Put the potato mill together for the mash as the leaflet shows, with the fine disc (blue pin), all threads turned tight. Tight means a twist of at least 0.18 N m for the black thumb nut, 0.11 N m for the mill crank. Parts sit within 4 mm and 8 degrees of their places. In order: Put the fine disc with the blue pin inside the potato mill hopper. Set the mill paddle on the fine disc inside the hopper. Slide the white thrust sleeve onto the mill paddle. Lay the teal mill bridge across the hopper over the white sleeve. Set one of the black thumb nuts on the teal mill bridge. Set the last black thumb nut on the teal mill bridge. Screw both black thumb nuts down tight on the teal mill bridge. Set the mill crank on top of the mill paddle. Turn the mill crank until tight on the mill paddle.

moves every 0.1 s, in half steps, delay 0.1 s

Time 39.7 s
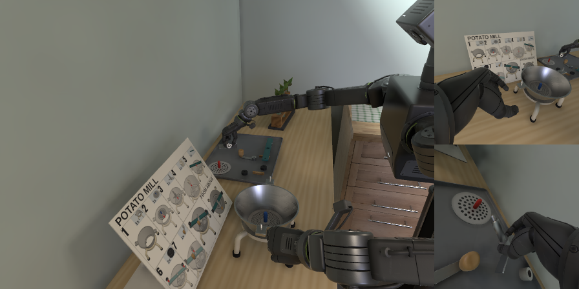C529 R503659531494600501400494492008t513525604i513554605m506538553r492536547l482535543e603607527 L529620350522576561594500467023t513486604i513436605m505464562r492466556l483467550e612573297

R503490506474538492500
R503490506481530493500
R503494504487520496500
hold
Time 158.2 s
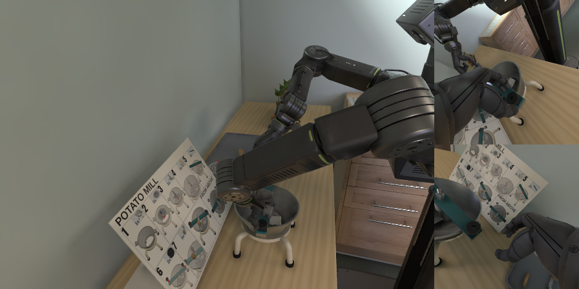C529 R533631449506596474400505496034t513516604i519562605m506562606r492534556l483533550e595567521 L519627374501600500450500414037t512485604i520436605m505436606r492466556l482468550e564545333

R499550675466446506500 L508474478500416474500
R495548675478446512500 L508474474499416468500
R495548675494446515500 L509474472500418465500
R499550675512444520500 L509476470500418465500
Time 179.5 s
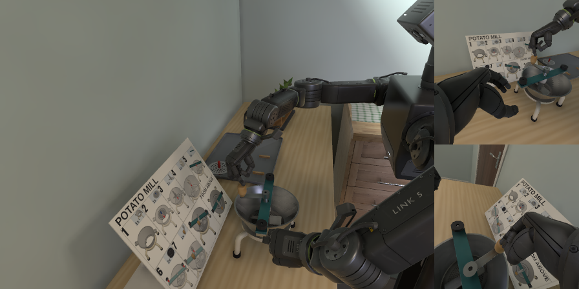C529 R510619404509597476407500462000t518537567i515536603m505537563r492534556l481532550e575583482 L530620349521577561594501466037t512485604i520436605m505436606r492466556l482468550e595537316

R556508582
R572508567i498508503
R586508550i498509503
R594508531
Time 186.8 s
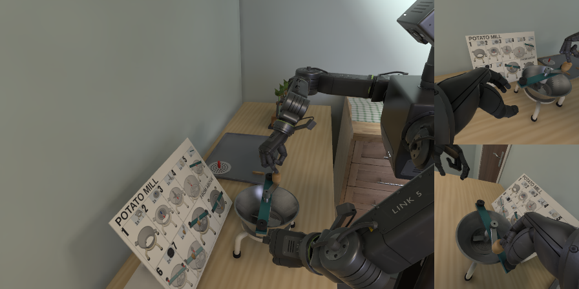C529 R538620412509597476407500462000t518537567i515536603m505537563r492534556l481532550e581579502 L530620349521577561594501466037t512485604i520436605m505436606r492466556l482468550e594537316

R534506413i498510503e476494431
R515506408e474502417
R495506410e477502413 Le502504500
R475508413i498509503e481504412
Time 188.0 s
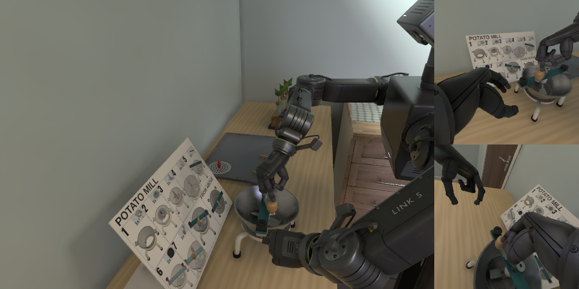C529 R529618383511597476407501462000t518537567i513548607m505537563r492534556l481532550e575579473 L529621349521577561594500466037t512485604i520436605m505436606r492466556l482468550e595537316

Ri501495499
Ri501492498
Ri501492498
Ri501496499
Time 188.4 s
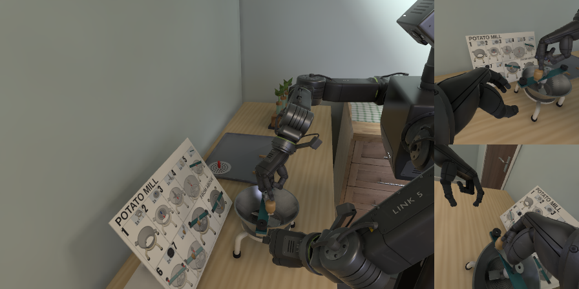C529 R529618383510597476407500462000t518537567i514543606m505537563r492534556l481532550e575578473 L530620349521577561594501466037t512485604i520436605m505436606r492466556l482468550e595537316

Ri500498499
hold
R500500500
R496504499i500499500
R496514499i500498500
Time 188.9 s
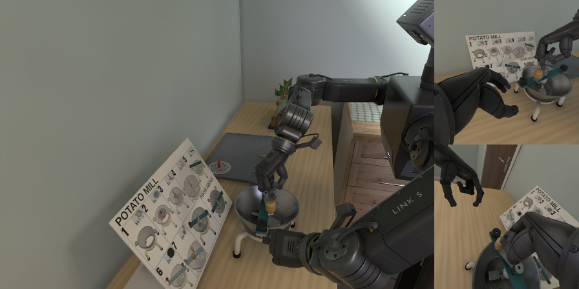C529 R528618383510597476407500462000t518537567i514540605m505537563r492534556l481532550e575579473 L530620349521577561594501466037t512485604i520436605m505436606r492466556l482468550e595537316

R498520500i500499500
hold
R500512502i500501500
R484516503i499503501
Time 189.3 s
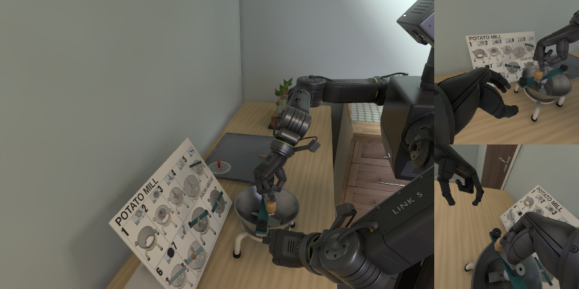C529 R528619383510597476407500462000t518537567i515537604m505537563r492534556l481532550e575580473 L530620349521577561594501466037t512485604i520436605m505436606r492466556l482468550e595537316

R466520504i500502501
R451520508i499505502
R444518516i499507503
R445516525i498509503
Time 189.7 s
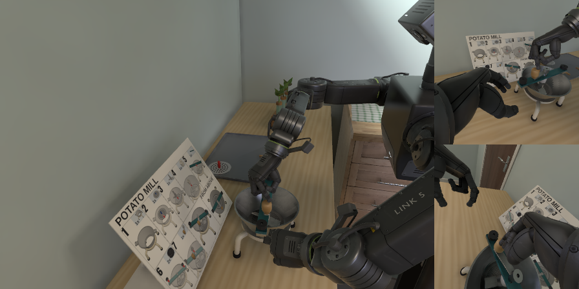C529 R522620383510597476408500462000t518537567i516534602m505537563r492534556l481532550e575581470 L530620348521577561594501466037t512485604i520436605m505436606r492466556l482468550e595537316

R447516533i499507503
R454516540i498508503e500508502
R459516545i498508503
R464516551i498510503
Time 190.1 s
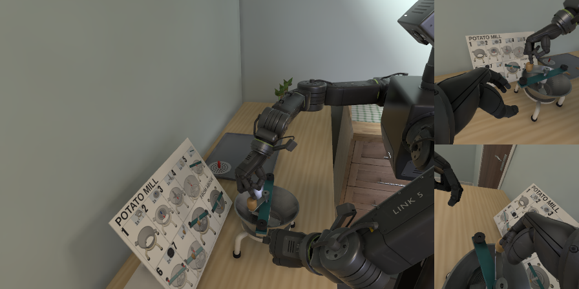C529 R514620388510597476407500462000t518537567i515536603m505537563r492534556l481532550e575582470 L530620349521577561594501466037t512485604i520436605m505436606r492466556l482468550e595537316

R471516556i498510503
R477516559i498511503
R486516559i498510503
R494514562i498510503
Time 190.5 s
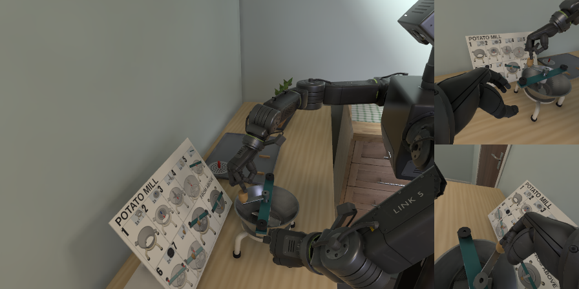C529 R510620396510597476407500462000t518537567i515537604m505537563r492534556l481532550e575583475 L530620349521577561594501466037t512485604i520436605m505436606r492466556l482468550e595537316

R501514563
R511514563i498513504
R519514562
R526514558
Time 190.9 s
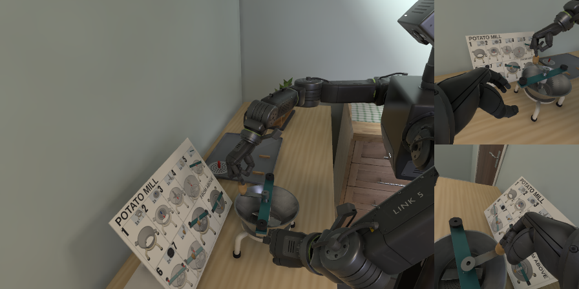C529 R510620405509597476407499462000t518537567i515537603m505537563r492534556l481532550e575583483 L530620349521577561594501466037t512485604i520436605m505436606r492466556l482468550e595537316

R534516555i497514504e513502565
R539516550i497515504e515498562
R546516545
R551518538i497513503
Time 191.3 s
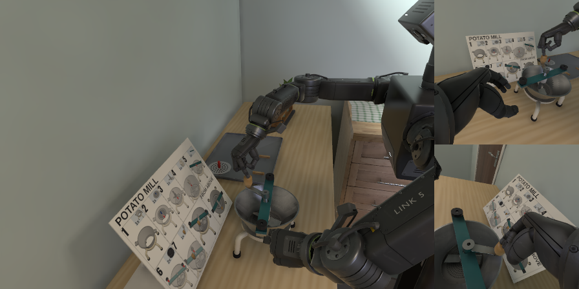C529 R516620412509597476407499462000t518537567i515539604m505537563r492534556l481532550e578583493 L530620349521577561594501466037t512485604i520436605m505436606r492466556l482468550e595537316

R556518531
R561520522i497513503
R563520514i497514504
R564520505i497512503
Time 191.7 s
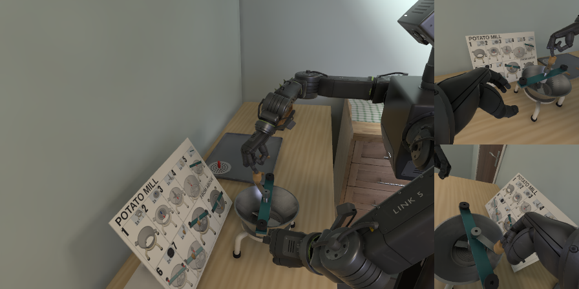C529 R524619416508597476407499463000t518537567i514543605m505537563r492534556l481532550e580582501 L530620349521577561594501466037t512485604i520436605m505436606r492466556l482468550e595537316

R562518498i498511502
R547504492
R531490491i498507502
R519488491i499503501
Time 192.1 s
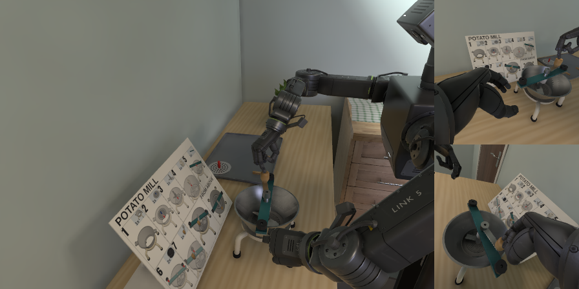C529 R531619416509597476407499463000t518537567i513552607m505537563r492534556l481532550e581581504 L529620349521577561594500466037t512485604i520436605m505436606r492466556l482468550e595538316

Ri500499500
Ri500497499
Ri501494499
Ri501493499
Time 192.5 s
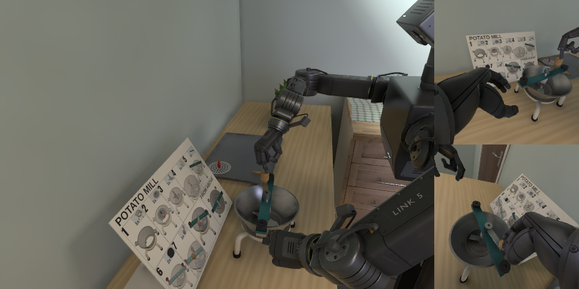C529 R532618415510597476407500462000t518537567i513549607m505537563r492534556l481532550e581581504 L530620349521577561594501466037t512485604i520436605m505436606r492466556l482468550e595537316

Ri501493499
Ri501495499
Ri501496499
hold
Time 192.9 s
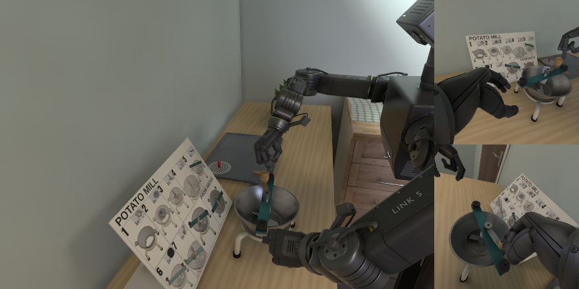C529 R532618415510597476407500462000t518537567i514542605m505537563r492534556l481532550e581581504 L529620349521577561594500466037t512485604i520436605m505436606r492466556l482468550e595537316

hold
hold
R502478502
R508456501498500500500
R532434507489500496500e512474520
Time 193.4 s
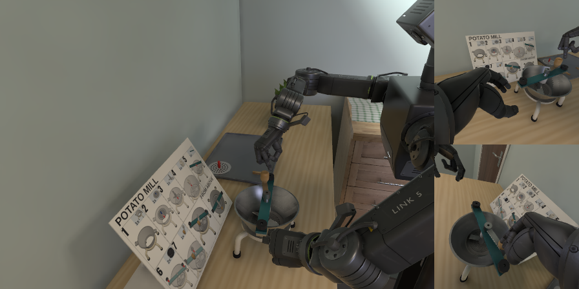C529 R532616415510597476407500462000t518537567i515541605m505537563r492534556l481532550e581579503 L529620349521577561594500466037t512485604i520436605m505436606r492466556l482468550e595537316

R563424514478500492500e523476543
R591422523469500487500
R610422528463500486500
R621426530460498482500
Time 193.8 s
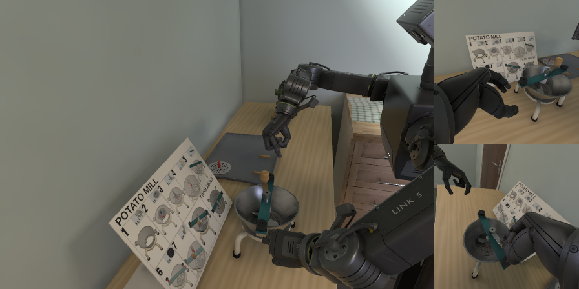C529 R542604417514592464407500463000t518537567i515541605m505537563r492534556l481532550e586577512 L530620349521577561594501466037t512485604i520436605m505436606r492466556l482468550e595537316

R622430528459498483500
R608440524463498484500
R587452520471498487500
R557470515480498491500
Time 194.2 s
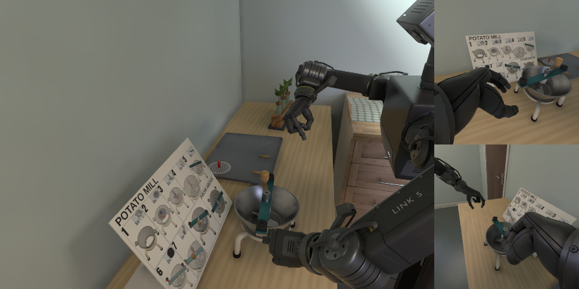C529 R559594420521582447407499462000t518537567i515541605m505537563r492534556l481532550e594579523 L530620349521577561594501466037t512485604i520436605m505436606r492466556l482468550e595537316

hold
R515494504495500497500
hold
hold
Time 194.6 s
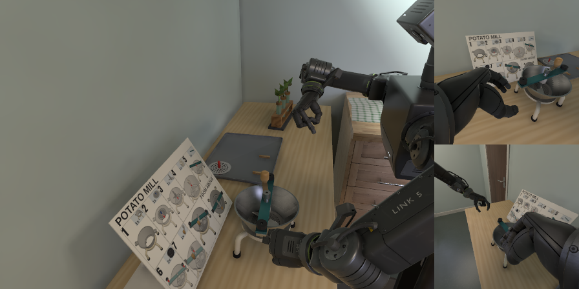C529 R563592421523579443407500462000t518537567i515541605m505537563r492534556l481532550e596580525 L529620349521577561594500466037t512485604i520436605m505436606r492466556l482468550e595537316

hold
hold
hold
hold
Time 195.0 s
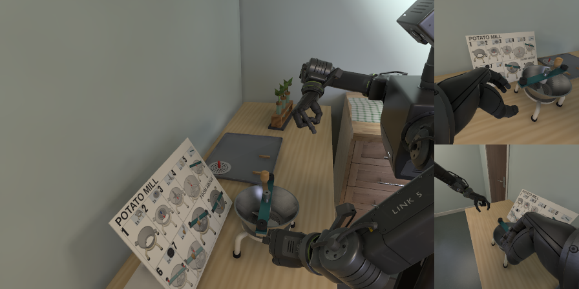C529 R563592421523579443407500462000t518537567i515541605m505537563r492534556l481532550e596580525 L530620349521577561594501466037t512485604i520436605m505436606r492466556l482468550e595537316

hold
hold
hold
hold
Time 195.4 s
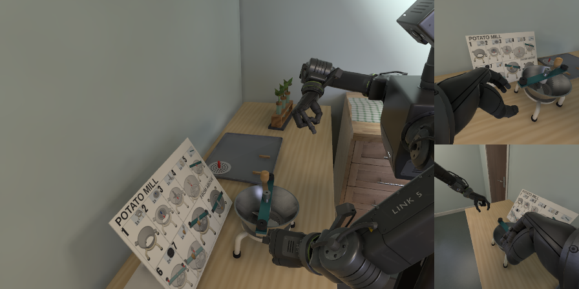C529 R563592421523579443407500462000t518537567i515541605m505537563r492534556l481532550e596580525 L530620349521577561594501466037t512485604i520436605m505436606r492466556l482468550e595537316

done
